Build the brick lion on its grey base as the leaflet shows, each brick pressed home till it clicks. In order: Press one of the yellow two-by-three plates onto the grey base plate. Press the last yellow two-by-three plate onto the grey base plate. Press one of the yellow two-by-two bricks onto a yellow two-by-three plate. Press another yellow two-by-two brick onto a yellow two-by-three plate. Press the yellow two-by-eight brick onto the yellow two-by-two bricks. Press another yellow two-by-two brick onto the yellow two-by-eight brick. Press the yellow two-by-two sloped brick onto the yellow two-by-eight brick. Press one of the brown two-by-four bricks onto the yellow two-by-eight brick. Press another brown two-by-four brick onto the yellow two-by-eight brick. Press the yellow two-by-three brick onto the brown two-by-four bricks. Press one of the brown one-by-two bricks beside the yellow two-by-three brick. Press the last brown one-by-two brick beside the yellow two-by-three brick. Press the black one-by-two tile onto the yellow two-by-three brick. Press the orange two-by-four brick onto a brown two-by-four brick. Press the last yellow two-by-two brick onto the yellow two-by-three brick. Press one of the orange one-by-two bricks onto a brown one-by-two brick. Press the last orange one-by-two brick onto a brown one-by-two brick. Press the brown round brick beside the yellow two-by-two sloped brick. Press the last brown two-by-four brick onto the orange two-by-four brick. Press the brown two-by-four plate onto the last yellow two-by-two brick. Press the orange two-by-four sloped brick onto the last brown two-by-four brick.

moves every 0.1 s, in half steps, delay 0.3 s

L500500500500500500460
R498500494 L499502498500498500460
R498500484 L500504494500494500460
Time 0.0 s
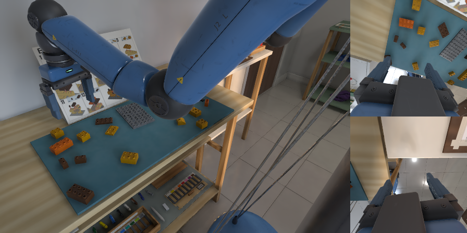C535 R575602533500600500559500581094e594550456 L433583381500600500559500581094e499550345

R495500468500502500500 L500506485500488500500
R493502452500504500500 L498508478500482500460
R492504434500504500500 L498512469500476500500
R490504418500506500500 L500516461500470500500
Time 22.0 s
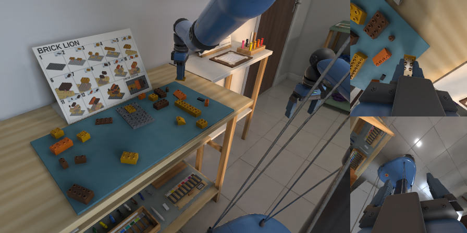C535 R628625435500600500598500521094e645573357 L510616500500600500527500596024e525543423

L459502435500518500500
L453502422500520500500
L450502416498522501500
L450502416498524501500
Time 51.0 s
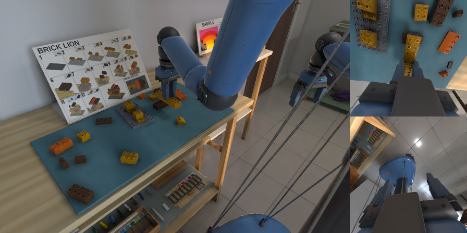C535 R628612435500600500598500521094e645560358 L494612445501600500576500565024e528564373

L409504488501506502500
L425506490500504500500
L446506492498504501500
L467504495
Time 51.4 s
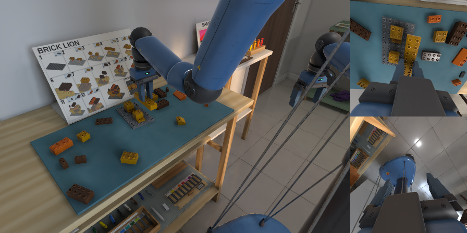C535 R628612435500600500598500521094e645560357 L471612442500600500579500561024e519562377

L485502498
L496502499
hold
hold
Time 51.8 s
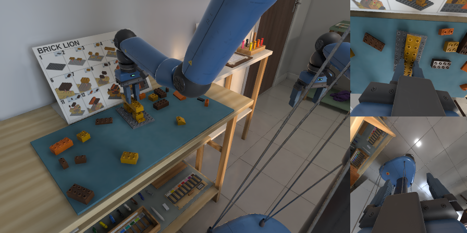C535 R628612435500600500598500521094e645560357 L461613440500600500581500559024e513559380

hold
hold
hold
L502500499
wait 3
L500502500
L500506500502502499500
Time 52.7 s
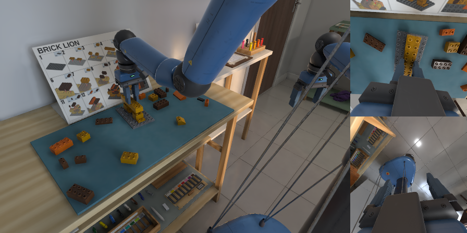C535 R628612435500600500598500521094e645560358 L461614440500600500581500559024e513559380

L500506500
L502506499500500500500
L502506499
L500506500
L499510498
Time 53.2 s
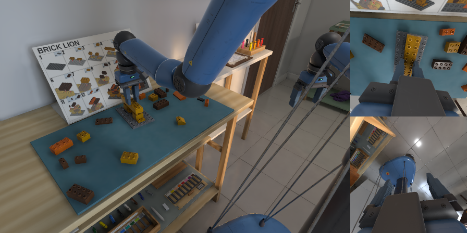C535 R628612435500600500598500521094e645560358 L460615440500600500581500558024e513559380

L499518498
L501524498498500499500
L501530496
L502538493497500497500
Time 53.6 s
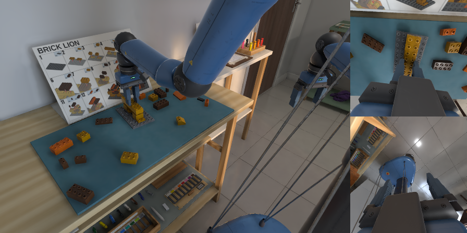C535 R629612435500600500598500521094e645560358 L461616440500600500581500558024e513559380

L502544493
L502544493
hold
hold
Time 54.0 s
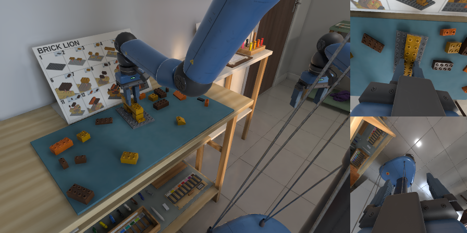C535 R629612435500600500598500521094e645560357 L461616440500600500581500559025e512558380

L501522496
R493498504 L500504500499500498500
L500496500
L500492500
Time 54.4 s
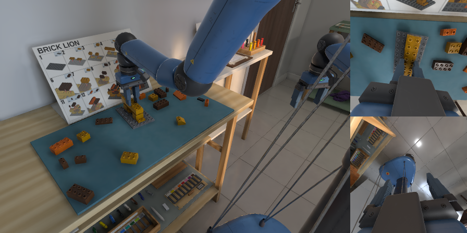C535 R629612435500600500598500521094e645560357 L461616440499600500581500559024e512558380

hold
hold
hold
hold
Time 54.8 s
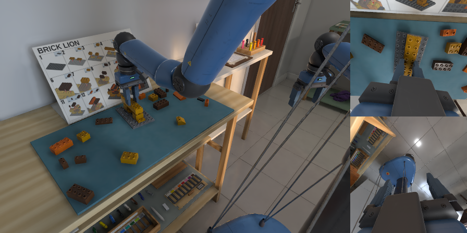C535 R628612436501600500598499521094e645560358 L460616440500600500581500559024e513559380

hold
hold
hold
hold
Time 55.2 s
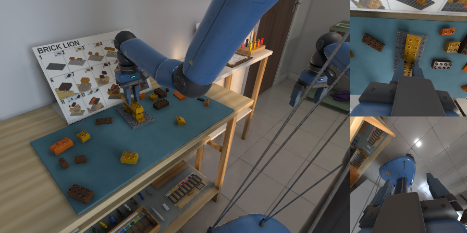C535 R629612435500600500598500521094e645560357 L461615440500600500581500559024e513559380

hold
hold
hold
L498502501
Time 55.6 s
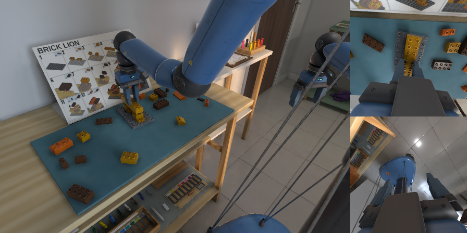C535 R628612435500600500598500521094e645560357 L461615440500600500581500559024e513559380

L498504499
hold
L500504500
L502506499
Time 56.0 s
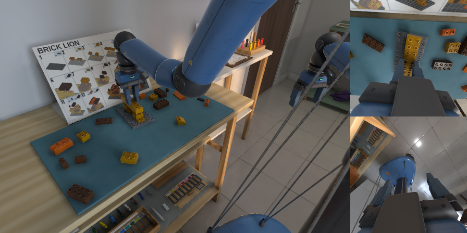C535 R628612435500600500598500521094e645560357 L460615440500600500581500559024e513559380

L502510499
L501514498
L501522498
L503530495498500499500
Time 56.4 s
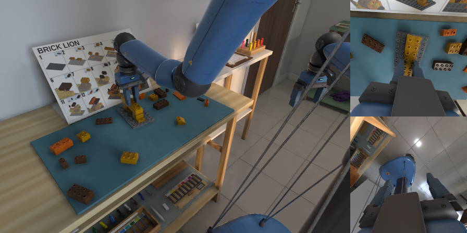C535 R628612435500600500598500521094e645560357 L460616440500600500581500559024e513559380

L502534493497500497500
L504536493
L504538493495500497500
L504540493
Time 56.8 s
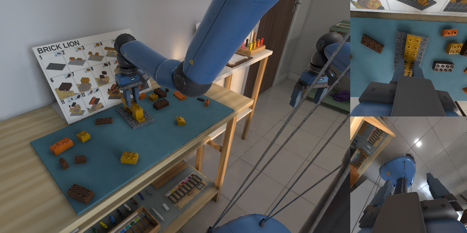C535 R629612435500600500598500521094e645560357 L460617440500600500581500559024e512559380

hold
hold
L503520495498500499500
L502504499499500498510
L500500500499500498509
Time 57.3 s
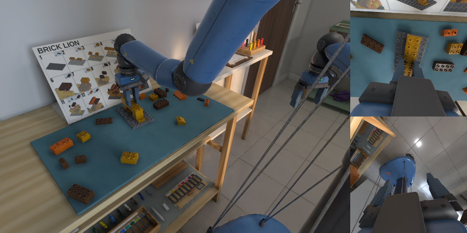C535 R629612435500600500598500521094e645560357 L460617440500600500581500559024e512558380

L500500500500500500500
hold
hold
L500500500
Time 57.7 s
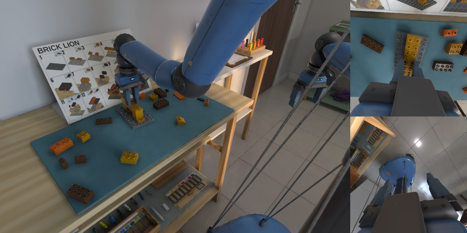C535 R628612436501600500598499521094e645560357 L460617440500600500581500559024e513559380

hold
L500492500
L501484502500502500500
L504480505500506500500
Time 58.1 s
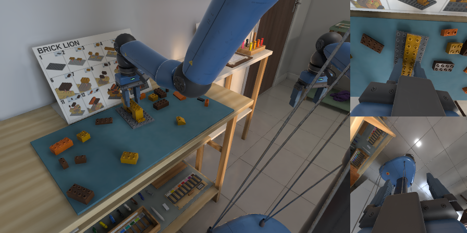C535 R628612435500600500598500521094e645560357 L460617440500600500581500559033e513559380

L507480509500512500513
L511484516500522500500
L515488523500530500500
L516494529500534500500
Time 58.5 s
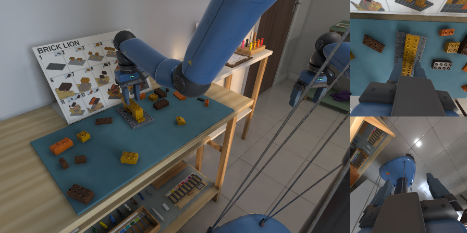C535 R628612435500600500598500521094e645560357 L461614441500600500582500557033e513559380

L517496531500536500500
L518500528500538500500
L518504528500538500500
L518506528500538500500
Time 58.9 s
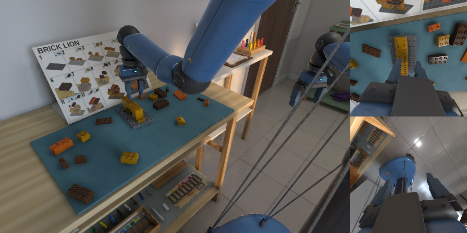C535 R628612435500600500598500521094e645560357 L463611445500600500591500542037e513558383

L516508529500536500500
L516510529500536500500
L518512528500538500500
L519512530502538499500
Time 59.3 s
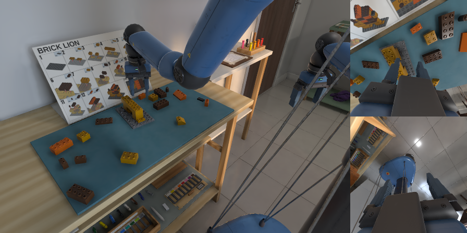C535 R628612435500600500598500521094e645560357 L467612452500600500600500510046e513556387

L518514528502536499500
L518514528500536500500
L517512531500538500500
L517512531500538500500
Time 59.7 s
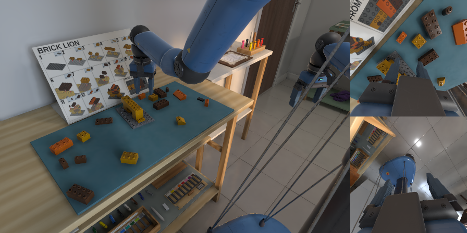C535 R628612435500600500598500521094e645560357 L471615459500600500598500481046e513554391

L518512528500536500500
L515512525502532499500
L514510521502528499500
L510508514500520500500
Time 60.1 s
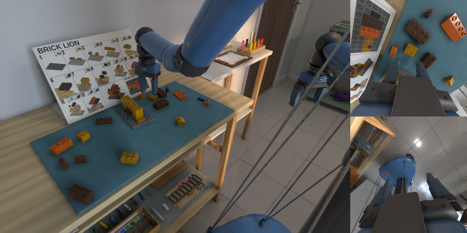C535 R628612435500600500598500521094e645560357 L475618465500600500588500453046e513551396

L505508509500512500500
hold
L502502499
hold
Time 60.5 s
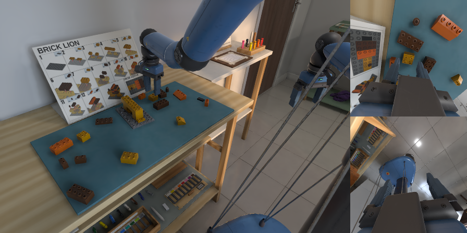C535 R628612435500600500598500521094e645560357 L478620470500600500577500436046e514549399

L500500500
hold
hold
hold
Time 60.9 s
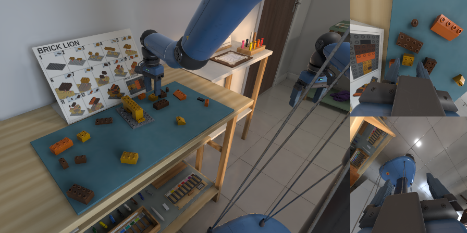C535 R628612435500600500598500521094e645560357 L479621470500600500575500434046e514549400

L500506500500502500500
L500514500
L498522501
L500526500500500500472
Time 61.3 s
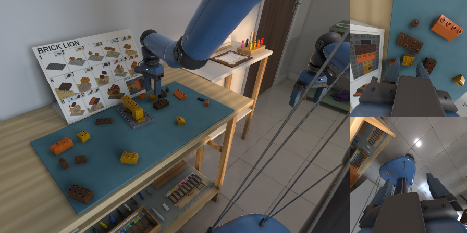C535 R628612435500600500598500521094e645560357 L478621471500600500575500434046e514549400

L500520500
L500512500
hold
hold
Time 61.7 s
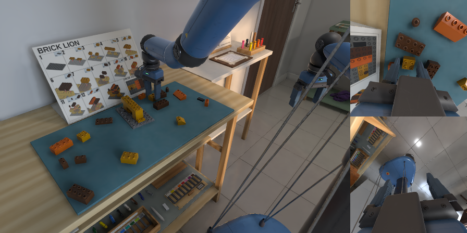C535 R628612435500600500598500521094e645560357 L478626471500600500575500433046e513548401

hold
hold
L500500500500500500460
hold
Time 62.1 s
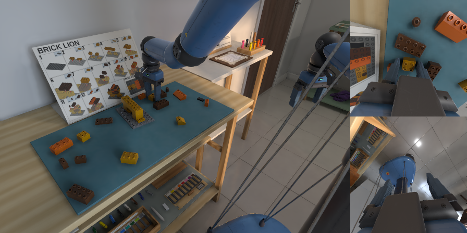C535 R628612435500600500598500521094e645560357 L478627471500600500575500433046e513547402

L500498500
L499486498
L497472497500502500500
L490462486500504500500
L480456472500506500500
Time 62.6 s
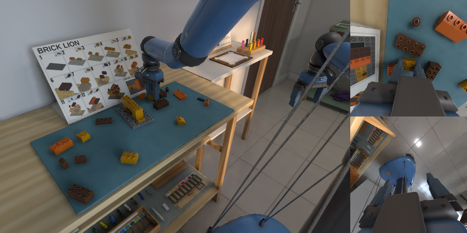C535 R628612435500600500598500521094e645560357 L478627471500600500575500433030e513547402

L463452456500510500500
L450454439500514500500
L442462431498516501500
L441470429498516501500
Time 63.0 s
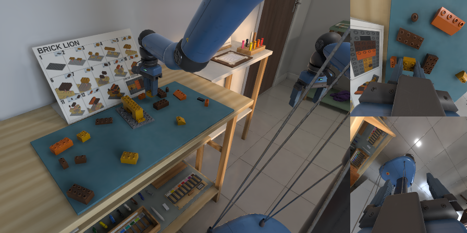C535 R628612435500600500598500521094e645560357 L476619468500600500573500431030e513550397

L448482438500516500500
L459494449500512500500
L474504468498508501500
L487508483
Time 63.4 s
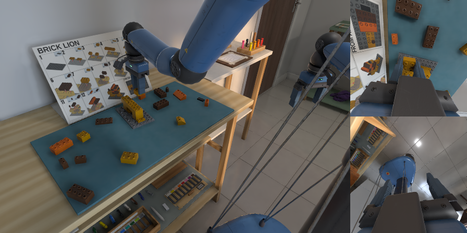C535 R628612435500600500598500521094e645560357 L464610453500600500564500423030e511555388

L494508493
L498508499
hold
hold
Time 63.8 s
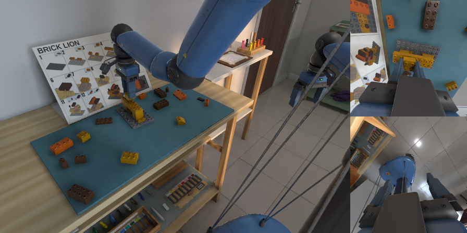C535 R628612435500600500598500521094e645560357 L457610445500600500559500419030e509556384

hold
hold
hold
hold
hold
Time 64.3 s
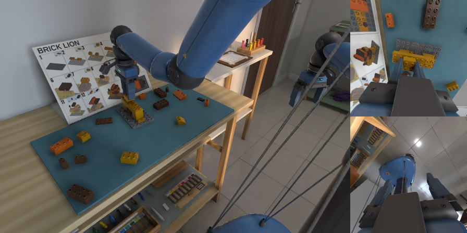C535 R628612435500600500598500521094e645560357 L457612445500600500559500419030e509556384

L500502500
L498506501
L498506501
L500506500
L500506500
L500508500
L500510500
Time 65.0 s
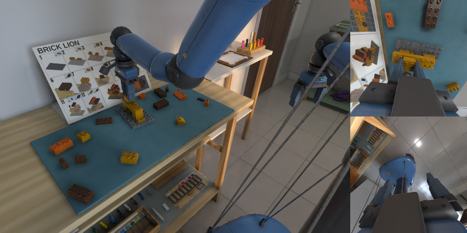C535 R628612435500600500598500521094e645560357 L457613445500600500559500419030e509556385

L501518498
L501524498499502498500
L503526495497500497500
L503528495
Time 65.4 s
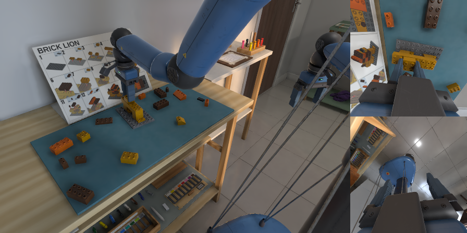C535 R628612435500600500598500521094e645560357 L457614445500600500559500419030e509556385

hold
hold
L501514498
L500502500500500500510
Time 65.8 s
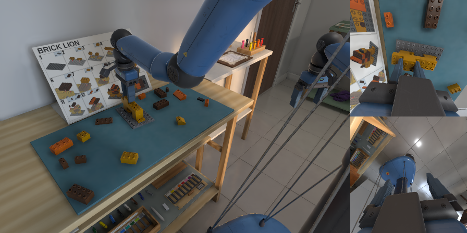C535 R629612435500600500598500521094e645560357 L457614445500600500559500419030e508555385

L500500500500500500509
hold
hold
L502494499
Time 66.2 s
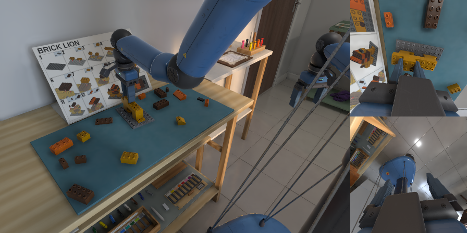C535 R628612435500600500598500521094e645560357 L457615445500600500559500419030e509556385

L500484500
L500474500
L506470498500502500500
L515470494500504500500
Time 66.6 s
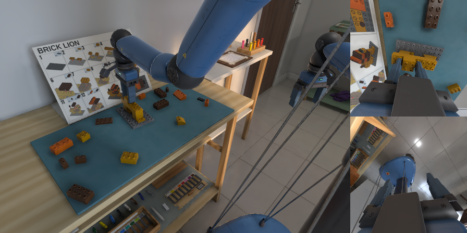C535 R628612435500600500598500521094e645560357 L457614445500600500559500419039e509556385

L534480487500508500500
L557490480500514500506
L577502472500518500500
L591510469500520500500
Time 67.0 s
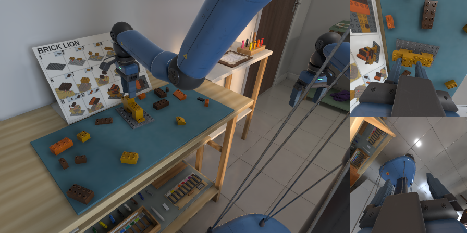C535 R628612435500600500598500521094e645560357 L458608445500600500558500418039e510556384

L596518465499522498500
L598524465499522498500
L598530465500522500500
L595532468500522500500
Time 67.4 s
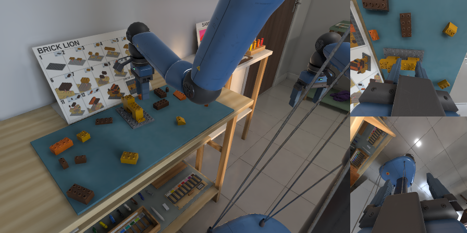C535 R628612435500600500598500521094e645560357 L474608439499600500547501412043e521563375

L585530470499520498500
L572528474499516498500
L553526481500512500500
L532522489500508500500
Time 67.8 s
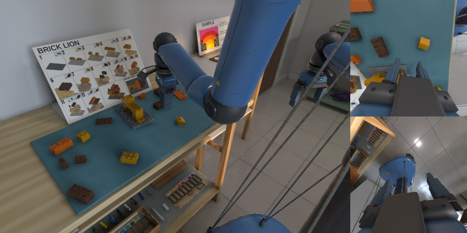C535 R628612435500600500598500521094e645560358 L496614432499600500531500405045e533567361

L515516496
L504510499
L500504500
hold
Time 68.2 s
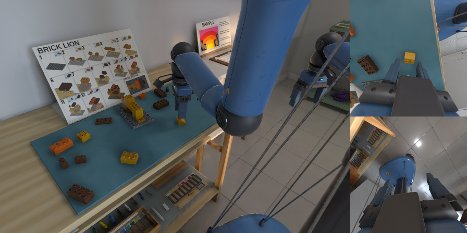C535 R628612435500600500598500521094e645560357 L508620427499600500521500402045e537568353

hold
hold
L498506501
L498514501
L498520501
